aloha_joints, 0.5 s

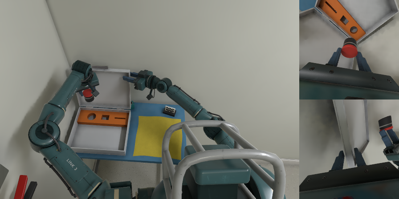R joints 72 -3 -57 51 79 -26 -19, 686 167 268, 56 81 -20, -80 58 11, 32. L joints 117 44 -117 69 -81 77 -137, 609 365 254, 28 10 -95, -36 93 0, 48. Torso joints 370. Base. Camera -86 160 1034, 62 -9 -78, -11 -99 3
[2.042, 0.769, -2.033, 1.207, -1.421, 1.352, -2.393, 0.43, 1.253, -0.054, -1.001, 0.882, 1.379, -0.453, -0.324, 0.29, 0.370, 0.000, 0.000, 0.000]

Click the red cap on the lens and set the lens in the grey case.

[1.849, 0.790, -2.088, 1.212, -1.496, 1.135, -2.314, 0.34, 1.249, -0.053, -1.001, 0.884, 1.379, -0.450, -0.326, 0.29, 0.372, 0.000, 0.000, 0.000]
